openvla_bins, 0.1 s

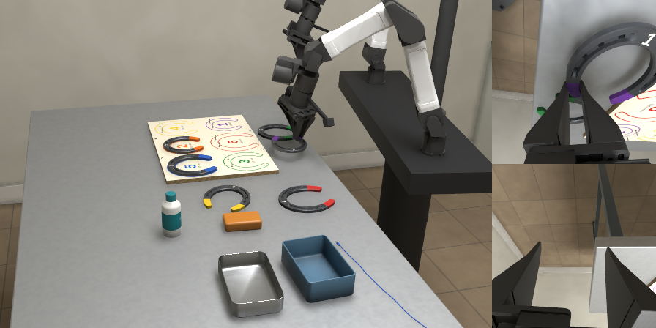R 197 -369 2291, -40 84 37, 10 44 -89, 75. L 152 -80 1846, -22 71 67, -81 24 -53, 14. Camera 778, 2 -90 -44

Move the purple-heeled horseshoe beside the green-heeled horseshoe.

128 128 128 128 128 128 255 129 129 134 128 140 135 14
